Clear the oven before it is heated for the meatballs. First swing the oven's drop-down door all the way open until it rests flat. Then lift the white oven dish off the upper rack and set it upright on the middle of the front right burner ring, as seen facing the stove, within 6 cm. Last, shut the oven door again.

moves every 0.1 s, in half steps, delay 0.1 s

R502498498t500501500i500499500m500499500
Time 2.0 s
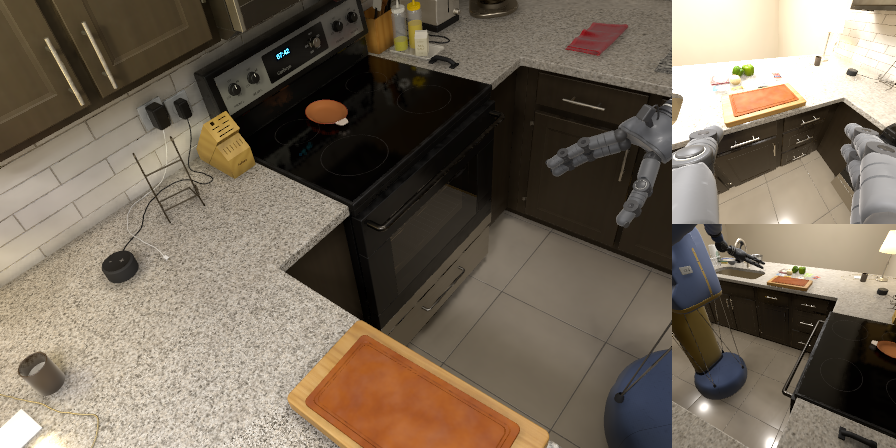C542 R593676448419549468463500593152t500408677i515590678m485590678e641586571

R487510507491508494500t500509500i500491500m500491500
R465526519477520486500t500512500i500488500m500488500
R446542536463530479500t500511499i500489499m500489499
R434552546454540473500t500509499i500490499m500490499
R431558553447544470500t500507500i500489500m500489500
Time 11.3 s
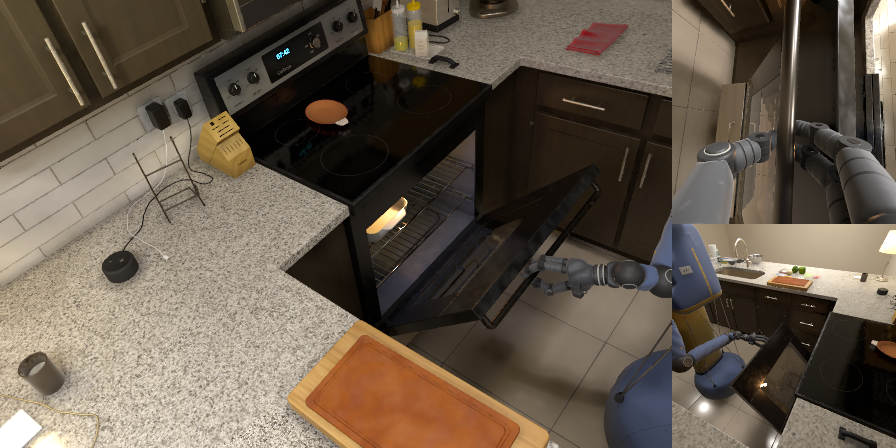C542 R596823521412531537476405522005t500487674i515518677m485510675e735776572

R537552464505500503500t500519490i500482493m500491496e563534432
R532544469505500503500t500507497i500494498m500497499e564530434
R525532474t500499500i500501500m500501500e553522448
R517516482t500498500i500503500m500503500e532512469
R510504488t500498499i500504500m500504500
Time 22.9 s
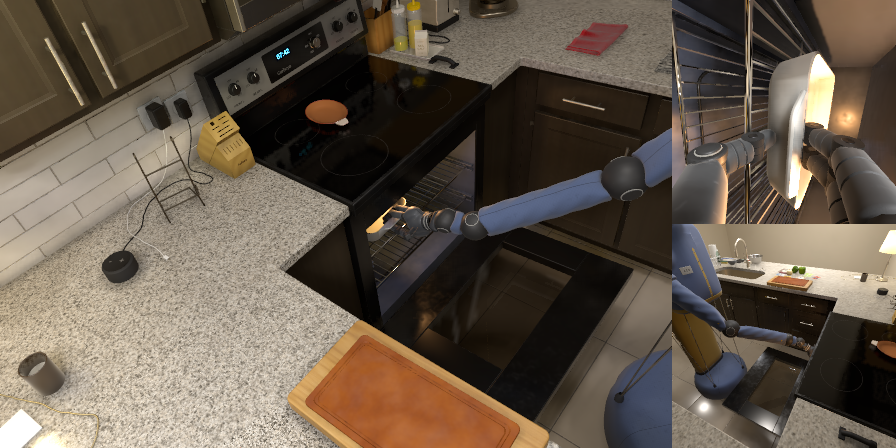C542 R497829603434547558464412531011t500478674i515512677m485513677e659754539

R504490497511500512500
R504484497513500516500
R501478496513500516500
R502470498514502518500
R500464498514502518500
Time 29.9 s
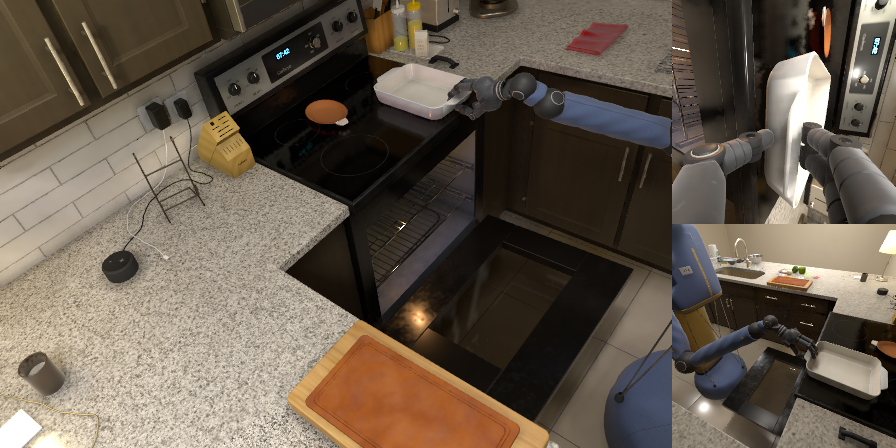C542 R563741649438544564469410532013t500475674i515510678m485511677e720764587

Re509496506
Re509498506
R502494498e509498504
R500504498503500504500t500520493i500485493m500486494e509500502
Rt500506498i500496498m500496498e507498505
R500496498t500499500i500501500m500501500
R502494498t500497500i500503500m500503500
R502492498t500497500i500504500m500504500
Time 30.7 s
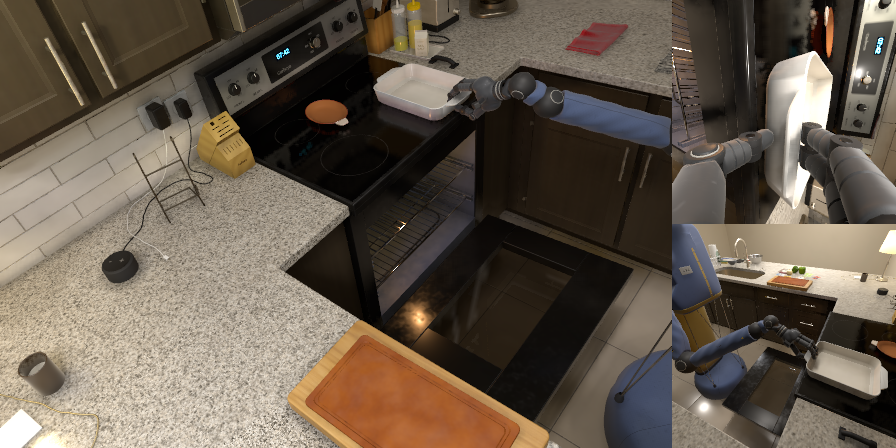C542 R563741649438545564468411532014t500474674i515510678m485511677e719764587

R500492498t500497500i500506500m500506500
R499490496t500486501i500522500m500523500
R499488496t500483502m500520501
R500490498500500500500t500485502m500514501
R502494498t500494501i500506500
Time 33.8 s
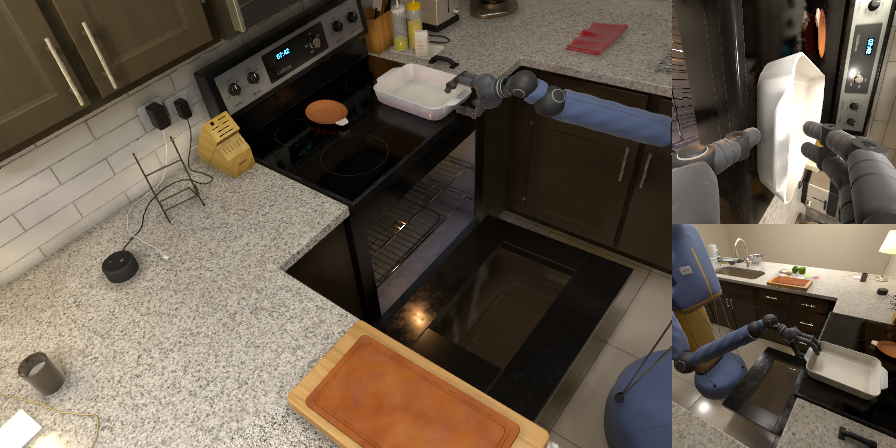C542 R563738649437543565470410531054t500458677i515534678m485534678e720763588

R543496450t500482499i500511500m500510500
R557496429t500482499m500509500
R554496415500498498500t500498500e552492524
R529510402497496495500t500508501e530486525
R499524396496494493500t500512501e498486519
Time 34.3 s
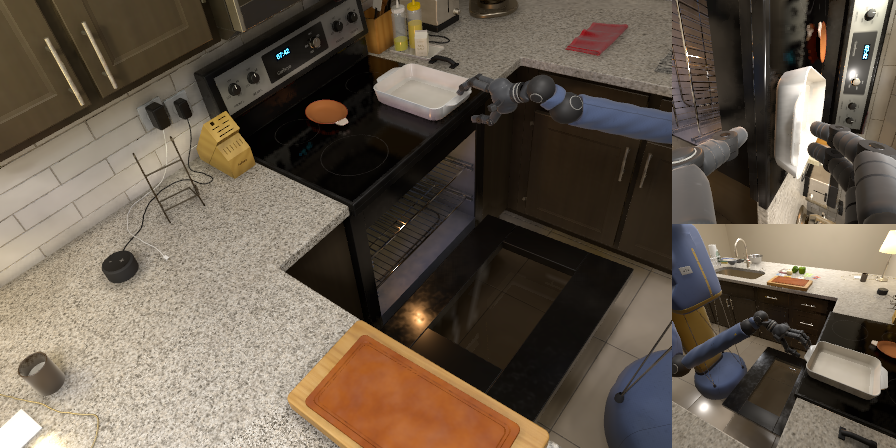C542 R574738635436543564470410531081t500441676i515544678m485544678e730763592

R482530391494494493500t500510500e479486515
R478532392494492493500
R478530392494492493500
R478530392494492493500
R478528394494492493500
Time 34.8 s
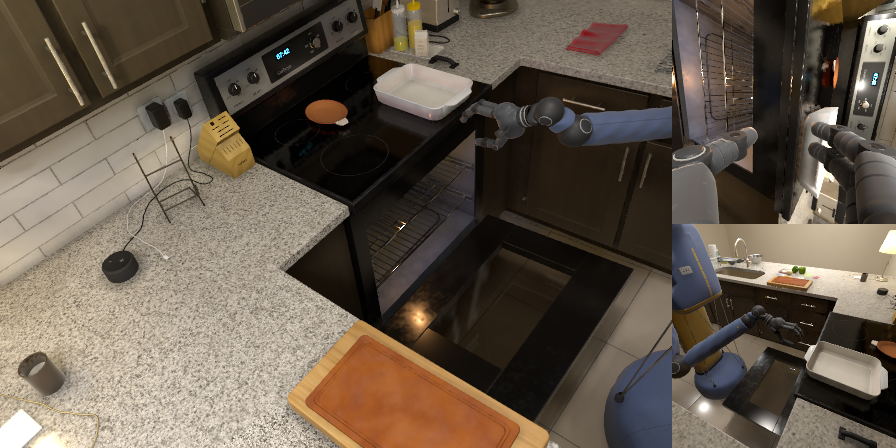C542 R570746608435549558463413532068t500454677i515544678m485544678e726756600

R477530390494492493500
R477528390494492493500
R477530390494492491500
R478530392494492491500
R478530392494492493500
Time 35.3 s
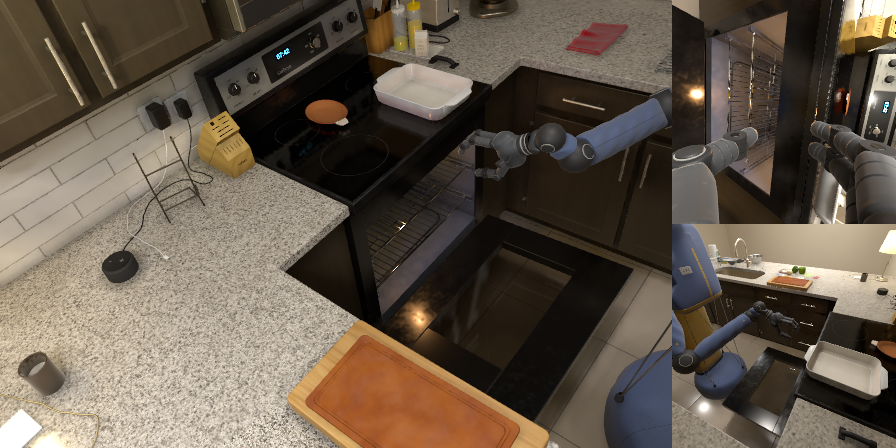C542 R564755580434555551456417533068t500454676i515544678m485544678e710746604

R480530392494492493500
R486536395494490493500
R505550405495488495500
R524566417498486498500
R536574429500484500500
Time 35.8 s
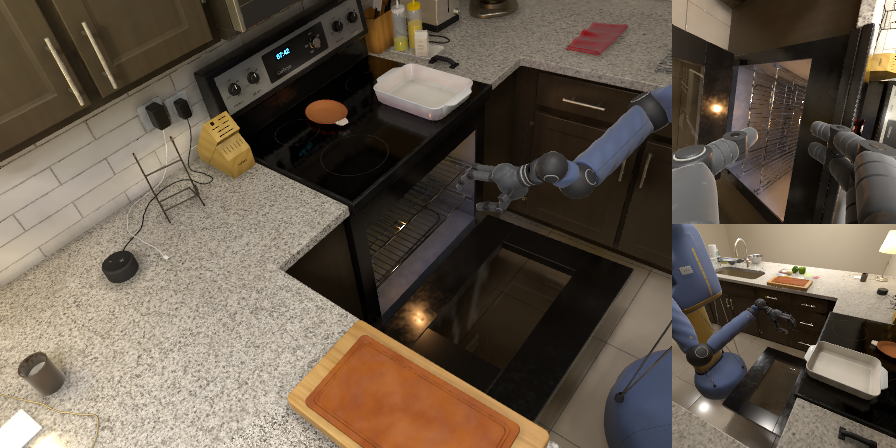C542 R560767553434561543448421533068t500454676i515544678m485544678e697746598

R542580434500484500500
R542580436498486500500
R544580436498486502500e574556464
R544582436500484502500e572546473
R542580438500484502500e568540474
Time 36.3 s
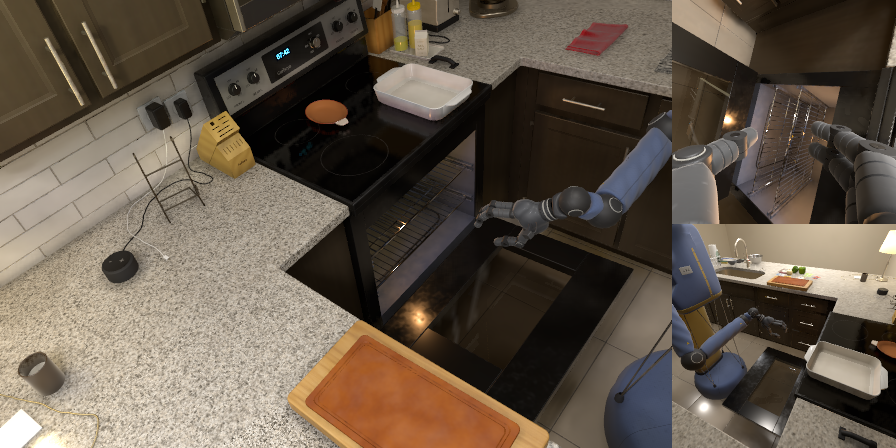C542 R570789536428561534445421526068t500454676i515544678m485544678e711760590

R544582438500484500500e564536474
R545580440500484500500e559528480
R543580440500484500500e554522483
R542580438500484500500e546518484
R542580438500484500500e542518485
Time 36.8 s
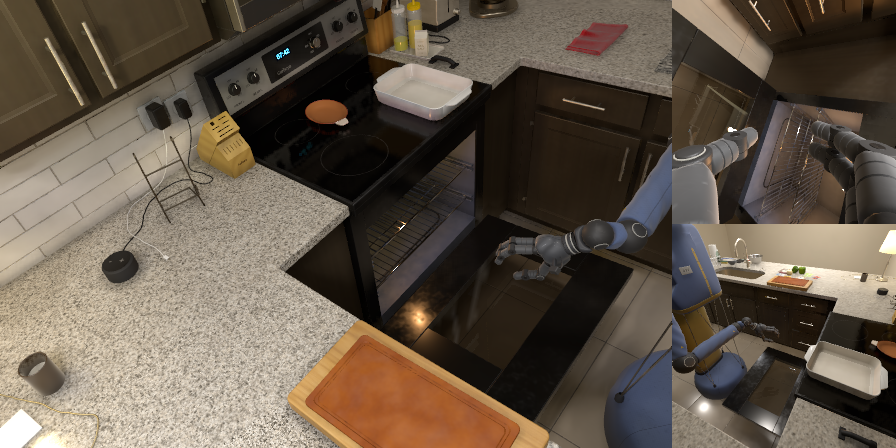C542 R581809521424561524442420518068t500454676i515544678m485544678e725768583

R543580440500484502500e538516486
R545582440500484502500e534514485
R543582440500484500500e528512486
R541580440498484500500e525512485
R541580440498484500500e521512483
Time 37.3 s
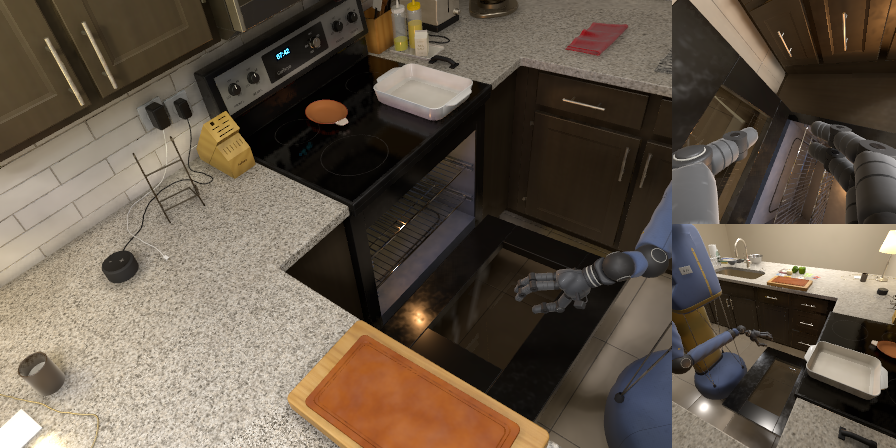C542 R593834502421560512441420509068t500454676i515544678m485544678e734773578

R543580440500484500500e516512480
R543580440500484500500e514514479
R543580440500484500500e512514477
R541580440500484500500e509514474
R541580440500484500500e506512470
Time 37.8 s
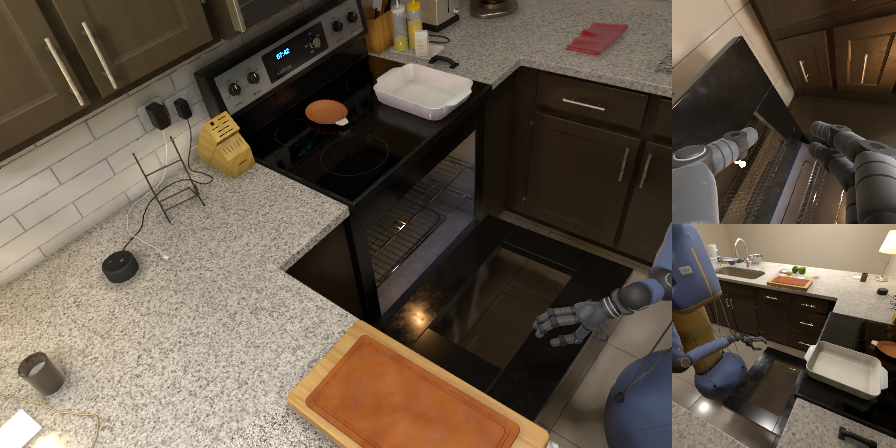C542 R604856486419559501441419501068t500454676i515544678m485544678e738777571

R541582440500484500500e502514469
R541584442500486500500e501516467
R534586448500486502500e498518462
R521588465499490504500e495518454
R509594484499494506500e489518449
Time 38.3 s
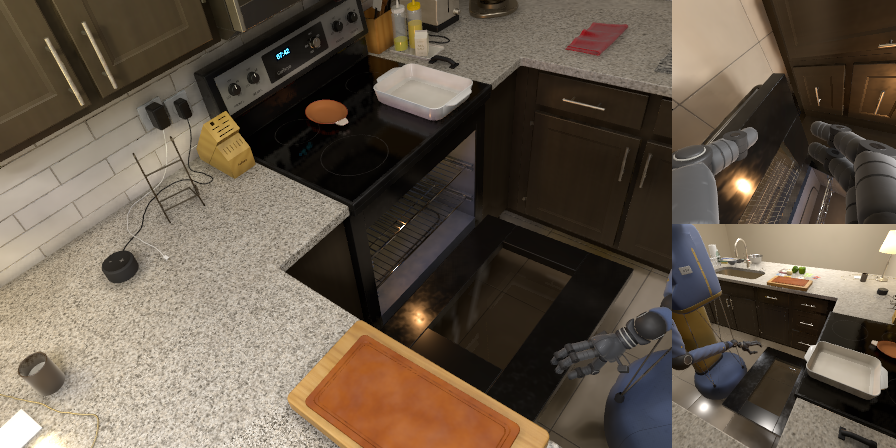C542 R614877472419558491442419493068t500454676i515544678m485544678e739781561

R499586496498498509500e487518446
R496576501498500509500e487516446
R496560501499500506500e488514451
R496546501501500504500e490510459
R500528502500500502500e493506477
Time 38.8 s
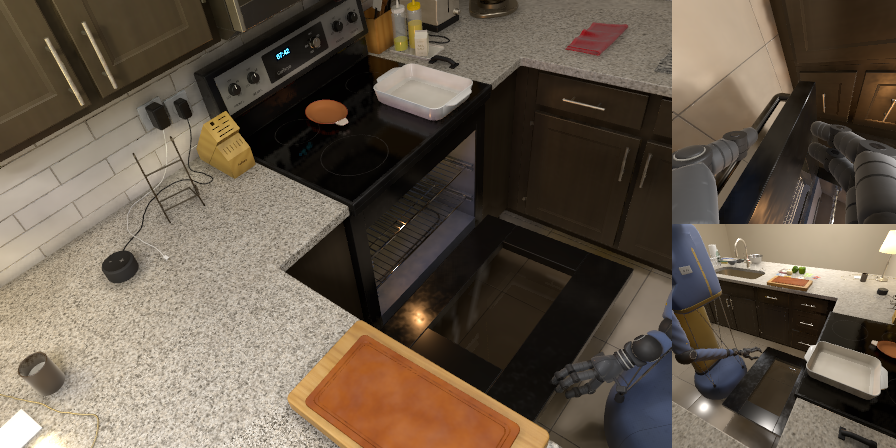C542 R615901468415551487450414493068t500454676i515544678m485544678e735786546

hold
hold
hold
hold
hold
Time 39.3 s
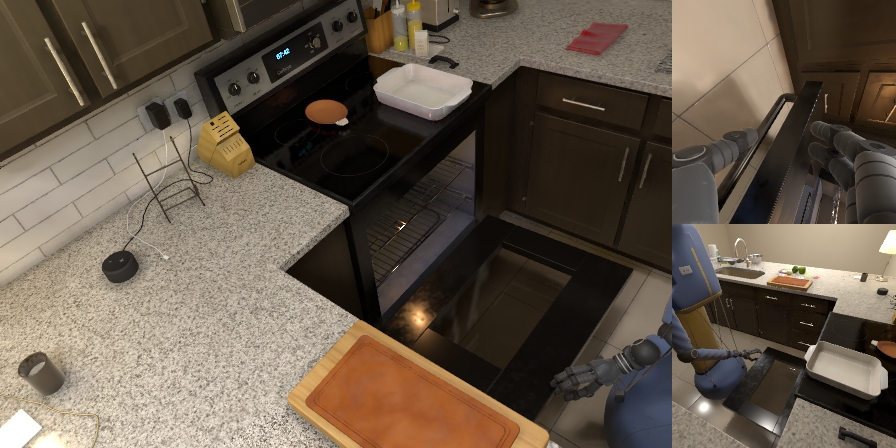C542 R615905469414550487451413493068t500454676i515544678m485544678e734787543

R498500500
R498500502
hold
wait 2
R479500506
R456500515
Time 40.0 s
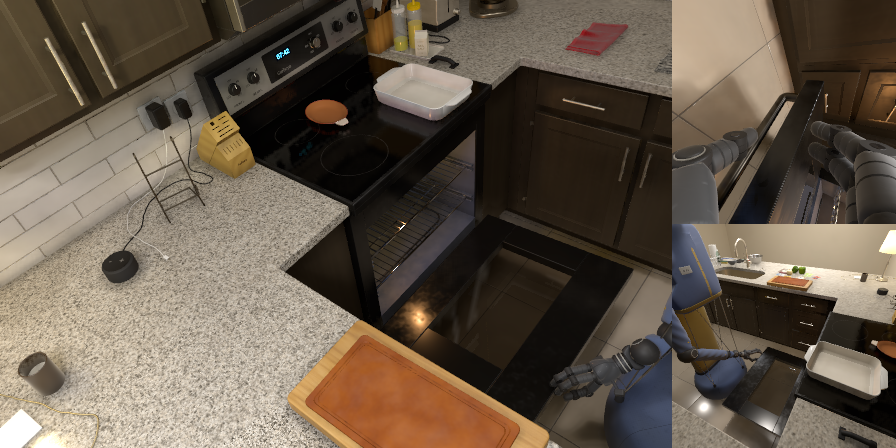C542 R615905469414550487451413493068t500454676i515544678m485544678e734787543

R444500518
R448496517t500499500i500501500m500501500
R464480512e479492515
R481460506500502500500t500497500i500503500m500503500e492490528
R487436505500506500500t500502500e506490540
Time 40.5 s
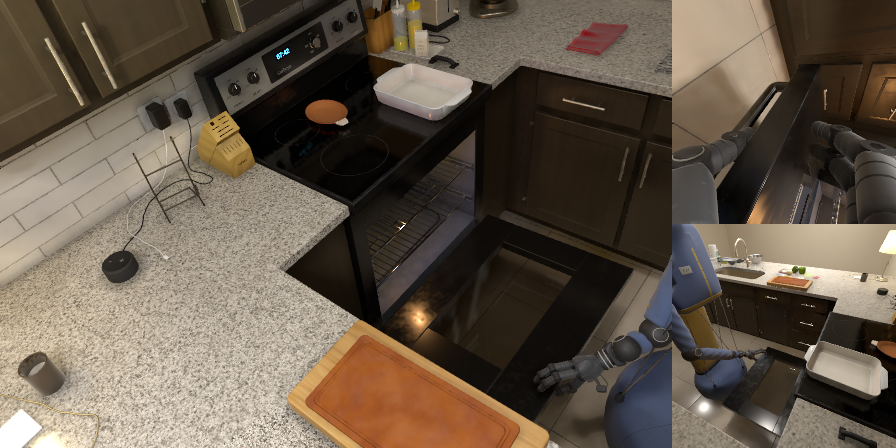C542 R603904473414550487450413493073t500449677i515545678m485545678e728786544

R489414504502508500500t500504500i500505500m500505500e512488549
R487398507502508500500t500508500e513486554
R483388508502508500500t500507500i500505500m500506500e513484552
R480380510500508500500t500508500m500504500e510484549
R476378511500510500500t500507501i500506501m500505500e507484543
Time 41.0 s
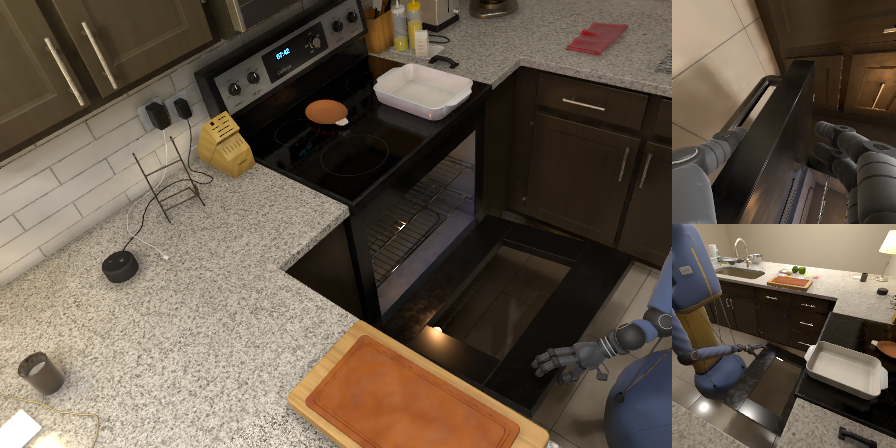C542 R601884475414550493450413496087t500441676i515550678m485550678e731783554

R474380514500510500500m500504500e501486536
R471380516500510500500t500507501i500506500m500506500e497486533
R467382519500510500500e492486528
R466384521500510500500t500508501i500505500m500506500e488488523
R462386524500512500500m500504500e482488520
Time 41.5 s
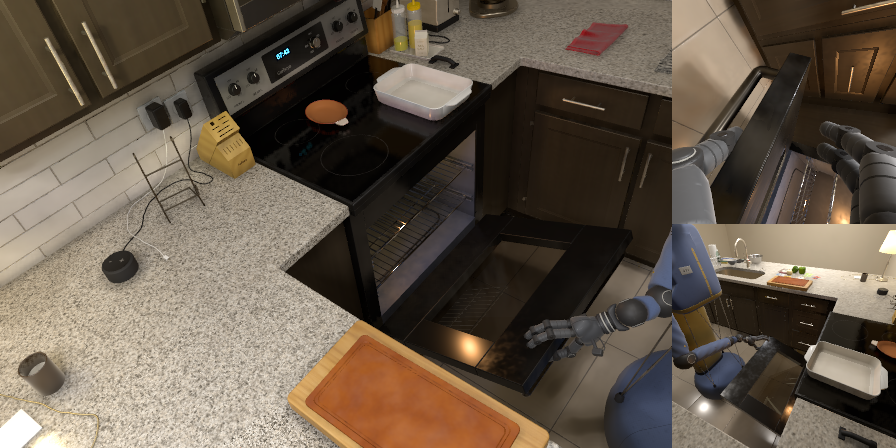C542 R595854480413550500450413500099t500436676i515557678m485557678e732779564

R458384525500512498500t500508501i500505500m500504500e477488517
R453386528500512498500t500509501m500504500e473488516
R451390531500512498500t500509501i500505500m500504500e466488515
R448390535499512496500t500508501i500504500m500504500e460486516
R445392538499512496500i500504500m500504500e458484515
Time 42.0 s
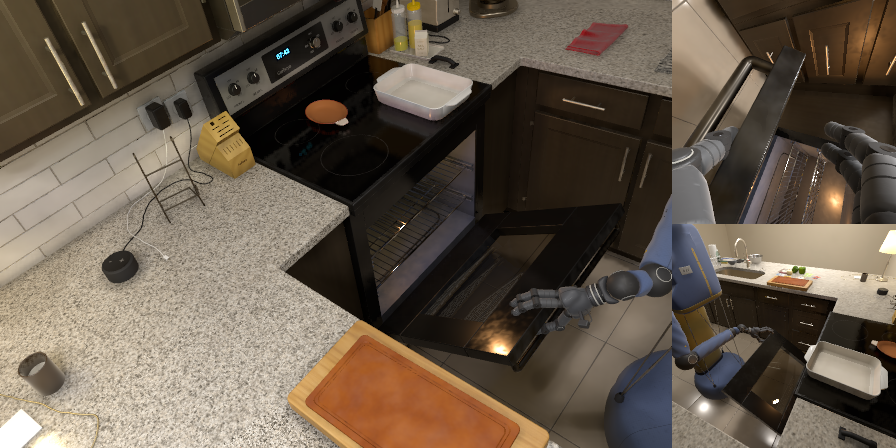C542 R586830488414550508450414504109t500431676i515562678m485562678e727776569

R443396540499510496500t500509502i500505500m500505500e454482514
R441398543499510496500e450480514
R438402546499512494500t500510503i500505500m500505500e448480513
R435404550499512496500e447478511
R435410552501510496500t500511503i500505500m500505500e449478511
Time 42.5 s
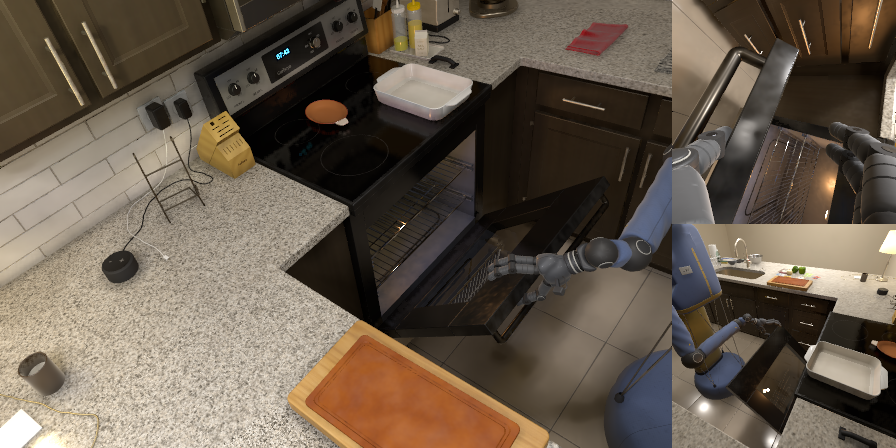C542 R571803501418554516447416511124t500422676i515569679m485569678e716772573

R432412555501510496500e453480508
R428414558500510498500t500512504i500505500m500506500e455484501
R427418560500510498500e460488494
R427422562500510498500t500512505i500506500m500506500
R426426564500510498500
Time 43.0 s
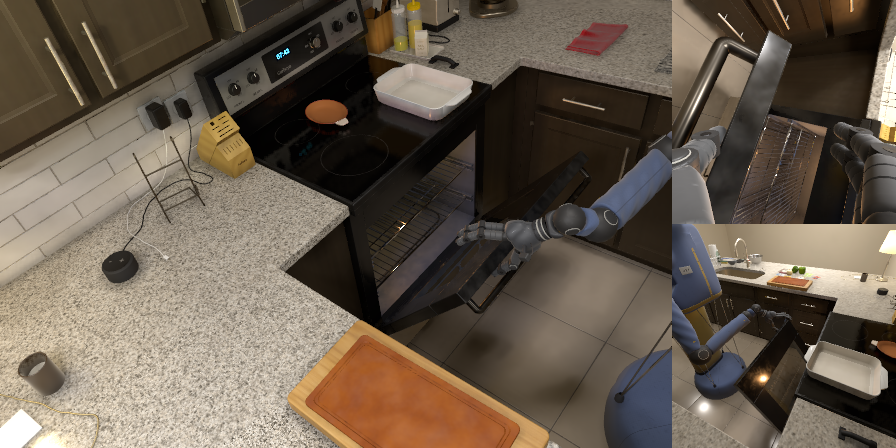C542 R555783516422558523444419517140t500414675i515576679m485576679e704767574

R424430565500510498500t500513505i500506499m500505499
R424434565502510500500t500514505m500504499
R422438567502510500500t500513506i500505500m500505500
R420440570500510500500i500504500m500504500
R421446572500510500500t500514506i500503500m500503500
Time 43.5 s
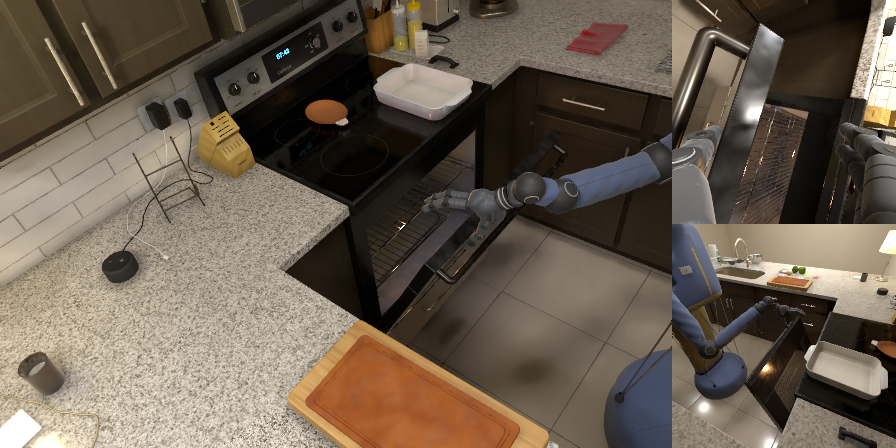C542 R535768534427562529443421523152t500408675i515583678m485583678e693767565

R421452572502510500500t500515506
R419458574502510502500
R418462576500510502500t500516505
R420468576500510500500
R423472571500510500500
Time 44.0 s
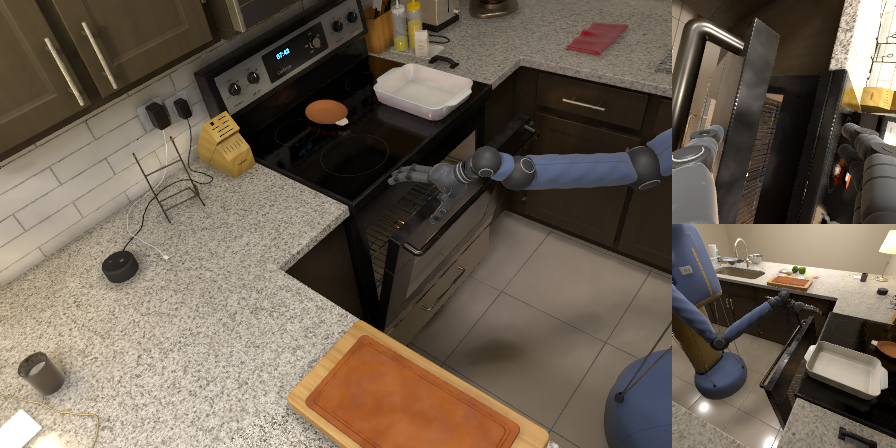C542 R515758554432564535443423529152t500410677i515586678m485586678e676761556

R430478566502510502500
R438482558502508502500t500510503
R451486547500506500500t500507502
R463492536500504500500t500500499
R473494526502504502500t500492497
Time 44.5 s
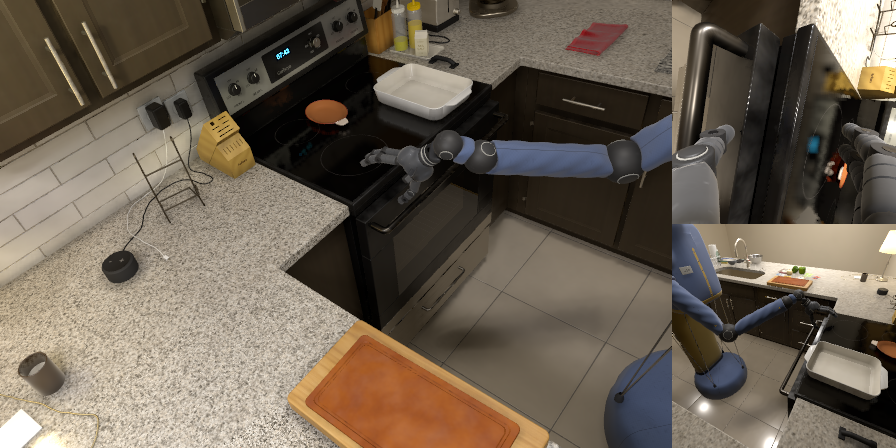C542 R497753572436566539444425535142t500422681i515586678m485586678e661751553

R481498518t500491496
R489496508t500493497
R496498503500500500500t500496498
Rt500499500
hold
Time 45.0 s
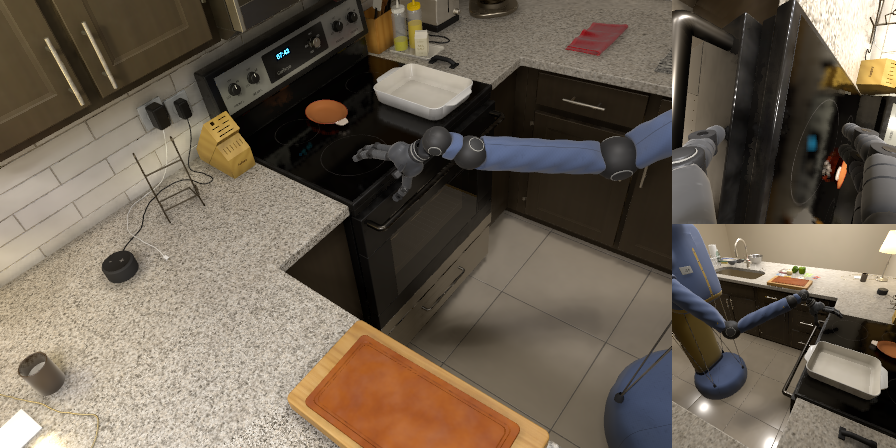C542 R492753577437566541445425536152t500411676i515586678m485586678e657747553

Rt500501501
hold
R501496496t500502501
hold
Rt500503501
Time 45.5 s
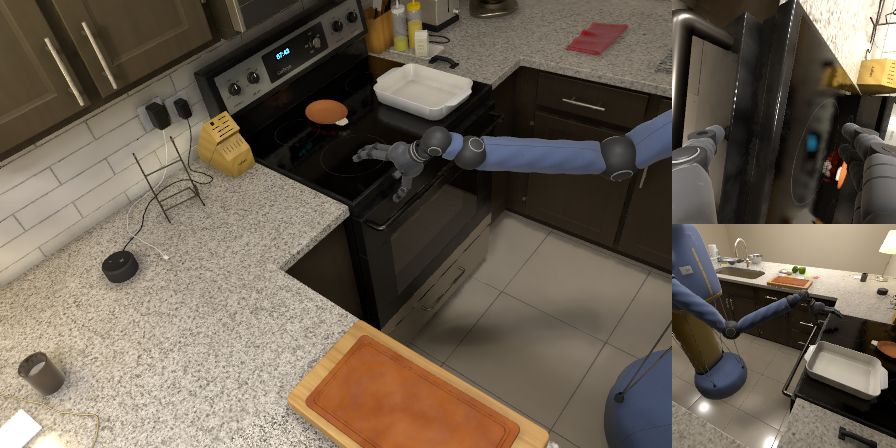C542 R492753577437566541445425536152t500410676i515586678m485586678e657747553

hold
Rt500503501
hold
R509488492t500498501i500504500m500504500
R521476483
R539462471t500497500
R555446462i500501500
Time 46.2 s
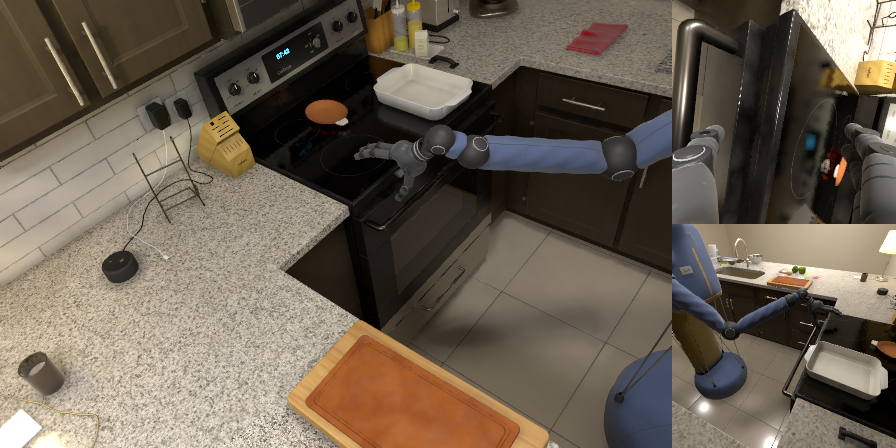C542 R495750574437566541445425536152t500409677i515590678m485590678e658748554

R564438456
R568434451
R566438454
R557446460
R539462471
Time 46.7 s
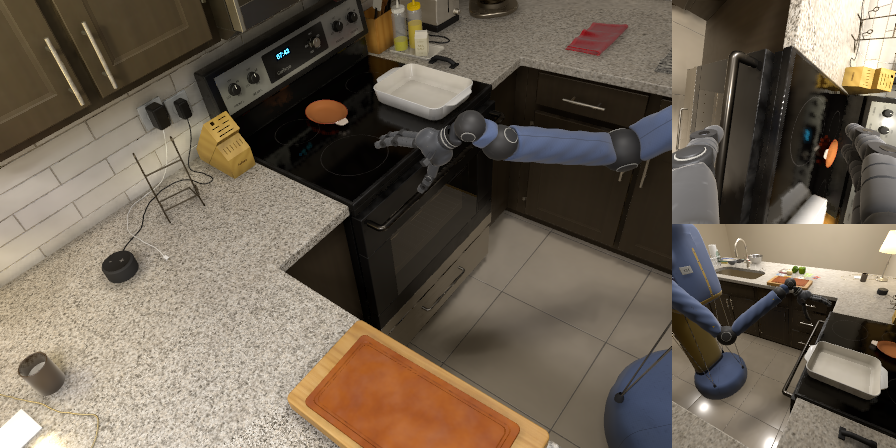C542 R513734562436565541445424535152t500408677i515591678m485590678e664749563

R518480486
hold
hold
hold
hold
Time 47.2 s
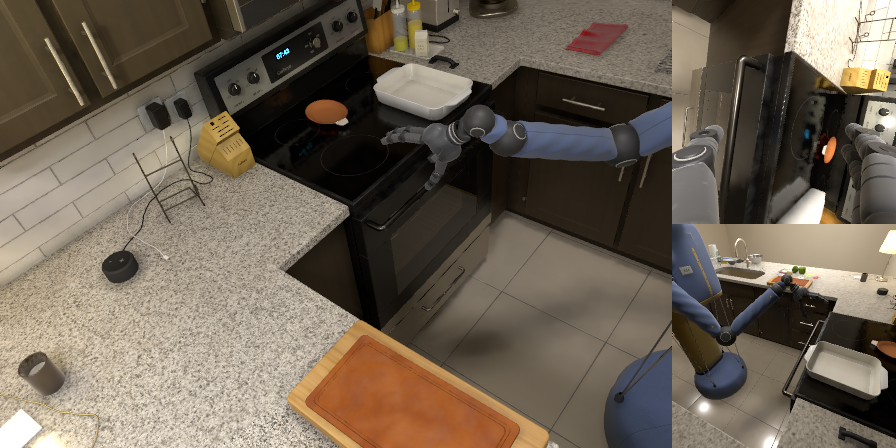C542 R516731560437566541445425536152t500408677i515591678m485590678e665747567

hold
hold
hold
hold
hold
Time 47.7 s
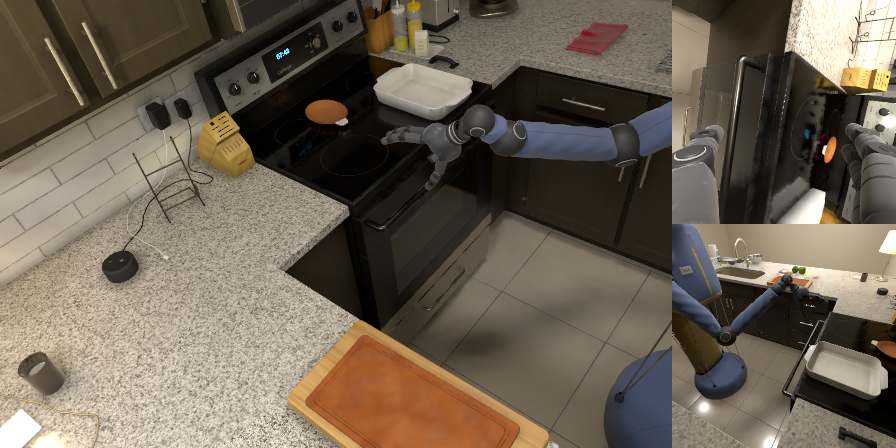C542 R516731560437566541445425536152t500408677i515591678m485590678e665747567

hold
hold
hold
hold
hold
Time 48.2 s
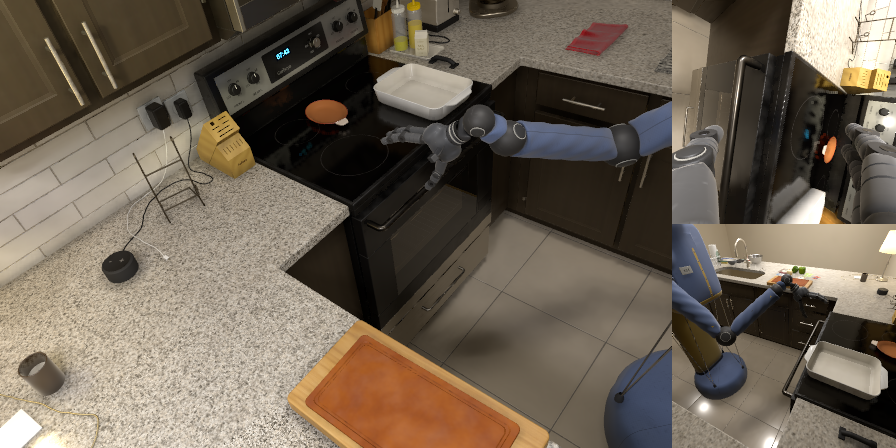C542 R516731560437566541445425536152t500408677i515591678m485590678e665747567

done
